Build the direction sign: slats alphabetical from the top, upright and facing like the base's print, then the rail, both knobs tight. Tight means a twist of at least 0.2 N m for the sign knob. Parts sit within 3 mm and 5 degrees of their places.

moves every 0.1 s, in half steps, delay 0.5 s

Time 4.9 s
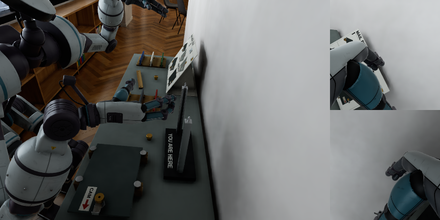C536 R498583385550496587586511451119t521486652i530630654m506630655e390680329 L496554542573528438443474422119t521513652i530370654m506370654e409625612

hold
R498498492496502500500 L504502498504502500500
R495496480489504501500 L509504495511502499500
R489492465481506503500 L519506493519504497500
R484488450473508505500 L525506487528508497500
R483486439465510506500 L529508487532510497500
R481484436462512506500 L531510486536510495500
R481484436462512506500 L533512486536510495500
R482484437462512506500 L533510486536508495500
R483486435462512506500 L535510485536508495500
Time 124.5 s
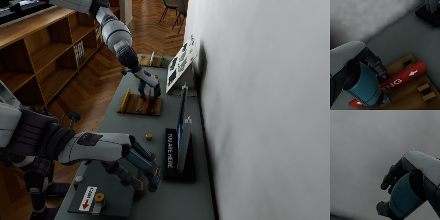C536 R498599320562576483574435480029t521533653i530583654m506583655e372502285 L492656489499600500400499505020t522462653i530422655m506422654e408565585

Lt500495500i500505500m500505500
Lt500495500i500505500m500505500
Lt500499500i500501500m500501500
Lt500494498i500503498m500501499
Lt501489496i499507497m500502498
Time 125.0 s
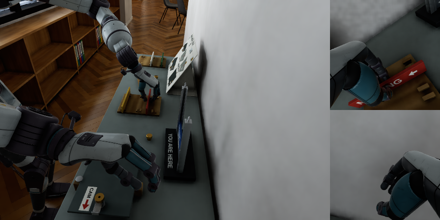C536 R498599320562576483574435480029t521533653i530583654m506583655e372502285 L492656489499600500400499505009t522457653i530428655m506427654e408565585

Lt501486495i499509497m501504498
hold
Lt501487496i500510497m500505498
hold
hold
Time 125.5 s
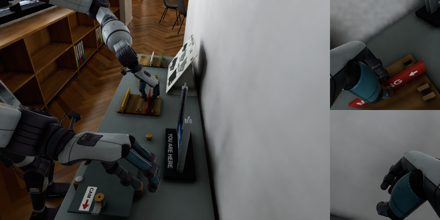C536 R498599320562576483574435480029t521533653i530583654m506583655e373502285 L492656489499600500400499505004t522454653i530430654m506430654e408565585

L500480500
L500458500
L503428496e505464511
L503412492e510454511
L509396482502500499500e517448503
L512396471e525450492
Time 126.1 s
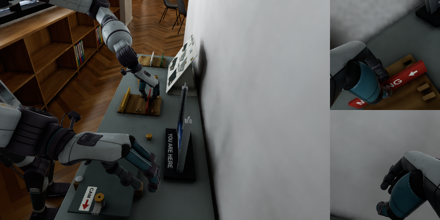C536 R498599320562576483574435480029t521533653i530583654m506583655e372502285 L492656489499600500400499505003t522454653i530431655m505430654e408565585

L519398457e535452480
L520404452e540456473
L524404445500500500500e542456468
L524404445e542456463
L523406444e542456459
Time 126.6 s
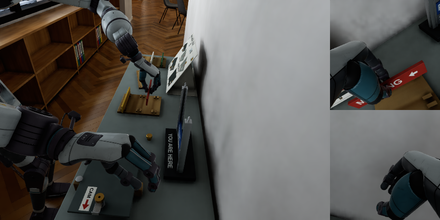C536 R498599320563576483574435480029t521533653i530583654m506583655e372502285 L493636487500600500400500505003t522454653i530431655m505430654e411554587

L524410441e543456456
L529418434499500498500e546460445
L534424425e549464437
L536436417e550468426
L538446411501500497500e551474418
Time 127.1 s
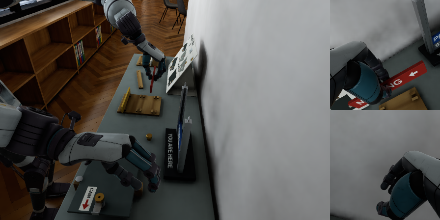C536 R498599320562576483574435480029t521533653i530583654m506583655e373502285 L498613475501600500400501505003t522454653i530431655m505430654e419545580

L540462406e549482410
L542476401e546488405
L543484400e542492401
L545492399500500496500e537498401
L543500400e534502398
